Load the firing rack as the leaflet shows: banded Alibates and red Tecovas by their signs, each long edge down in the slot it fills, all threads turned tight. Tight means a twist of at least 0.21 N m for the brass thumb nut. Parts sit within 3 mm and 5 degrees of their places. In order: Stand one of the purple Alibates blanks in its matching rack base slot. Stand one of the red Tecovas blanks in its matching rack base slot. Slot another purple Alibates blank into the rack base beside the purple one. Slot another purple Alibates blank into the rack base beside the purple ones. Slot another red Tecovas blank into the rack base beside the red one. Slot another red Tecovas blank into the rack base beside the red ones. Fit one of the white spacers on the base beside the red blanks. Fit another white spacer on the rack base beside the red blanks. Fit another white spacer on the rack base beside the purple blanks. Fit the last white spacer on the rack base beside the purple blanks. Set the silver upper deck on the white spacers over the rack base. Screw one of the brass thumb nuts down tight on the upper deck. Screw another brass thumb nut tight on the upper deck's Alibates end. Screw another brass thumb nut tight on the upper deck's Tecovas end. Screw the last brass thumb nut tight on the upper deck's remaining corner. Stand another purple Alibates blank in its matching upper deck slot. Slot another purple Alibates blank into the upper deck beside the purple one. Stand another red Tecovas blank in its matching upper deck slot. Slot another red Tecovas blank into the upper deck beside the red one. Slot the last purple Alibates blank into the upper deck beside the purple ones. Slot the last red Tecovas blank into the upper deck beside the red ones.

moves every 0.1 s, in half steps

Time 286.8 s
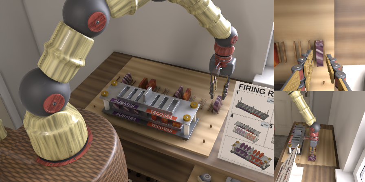C539 R570715502500600500589500454030e508573457

hold
R498516499
R498536499
R497540498
R498528499
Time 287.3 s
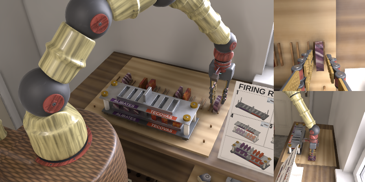C539 R570722502500600499588500453030e509578458

R498514499
R497508498
hold
hold
R497496501500498500470
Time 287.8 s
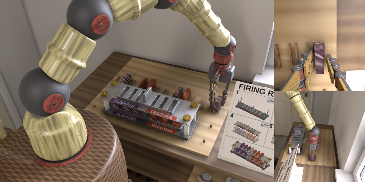C539 R570724502500600500589500453030e510580458

hold
hold
hold
hold
hold
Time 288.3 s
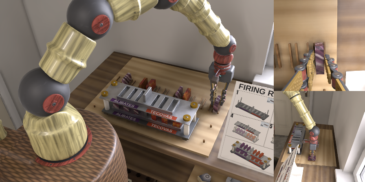C539 R570724502500600500589500454018e510580458

hold
hold
hold
hold
hold
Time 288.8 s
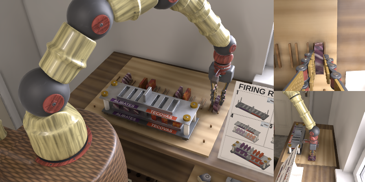C539 R570724502500600500589500454017e510580458

hold
R497468498
R492438498
R481408501
R461402501
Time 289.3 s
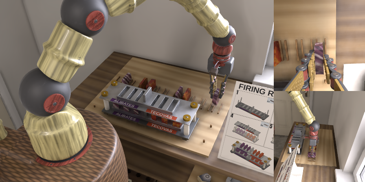C539 R567711502500600500589500454017e506571456

R442406502
R423420503
R408438504
R401450504
R397460504
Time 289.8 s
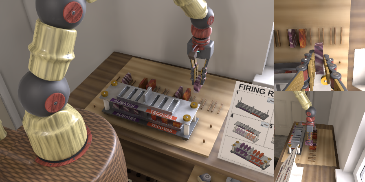C539 R545694503501600500589499454017e491552453

R395464503
R395466503
R393468502
R392468504
R392468504
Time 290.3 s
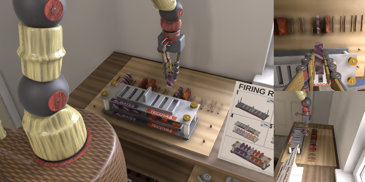C539 R518686504501600500589499454017e473540450

R394468505
R395468503
R395468503
R395470503
R392478504
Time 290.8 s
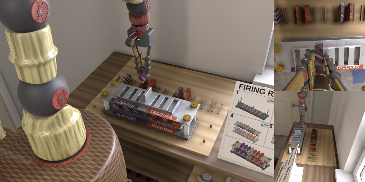C539 R490679505501600500589499454017e457531445

R395492503
R404522503
R421550502
R450566499
R478562499
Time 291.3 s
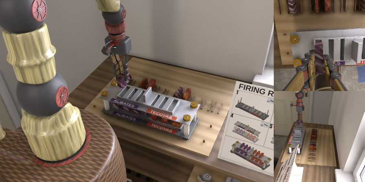C539 R470689506500600499589499454017e449533449

R495538497
hold
hold
hold
hold
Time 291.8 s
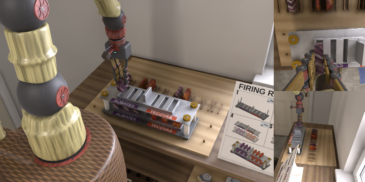C539 R469692506500600500589500454017e450535452

hold
R503498499
R504498497
R504498497
hold
hold
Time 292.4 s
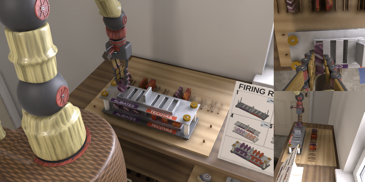C539 R470693506500600499589500454017e450535453

R500504496502500501500
R500512496503500504500
R503516495
R504516497
R501516498
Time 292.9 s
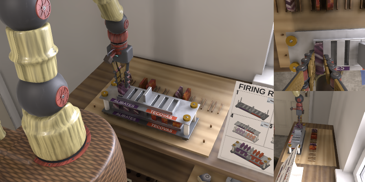C539 R470697506498600500589502454017e452538455

R499516497
R500512496
R500508496
hold
hold
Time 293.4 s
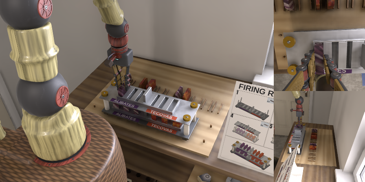C539 R470700506498600500589502454017e452540457

R501498498500500500510
hold
hold
hold
hold
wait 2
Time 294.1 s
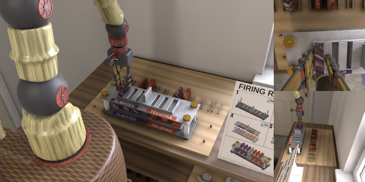C539 R470700506498600500589502454027e452540457

hold
hold
hold
R500496496
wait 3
R502468497
